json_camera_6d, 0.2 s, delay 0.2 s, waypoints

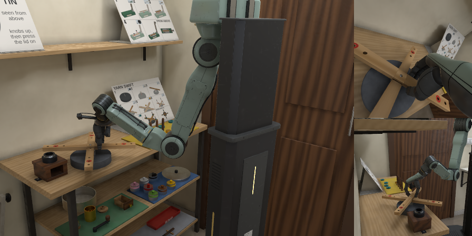R -366 124 1545, -7 95 30, -17 -30 94, 28, tips 19 32 149, 31 78 150, 9 79 150, -13 51 67. Base. Camera 1504, 2 -95 -30
{"arm": {"position": [-0.366, 0.124, 1.545], "rotation": [-0.982, -0.009, -0.186, -0.175, -0.303, 0.937], "gripper": 0.028, "thumb": [0.019, 0.032, 0.149], "index": [0.031, 0.078, 0.150], "middle": [0.009, 0.079, 0.150], "ring": [-0.013, 0.051, 0.067]}, "base": [0.000, 0.000, 0.000]}

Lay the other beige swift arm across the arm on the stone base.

{"arm": {"position": [-0.368, 0.125, 1.544], "rotation": [-0.983, -0.004, -0.186, -0.176, -0.305, 0.936], "gripper": 0.013, "thumb": [0.023, 0.067, 0.136], "index": [0.029, 0.061, 0.144], "middle": [0.007, 0.063, 0.143], "ring": [-0.013, 0.051, 0.067]}, "base": [-0.001, 0.000, 0.000]}
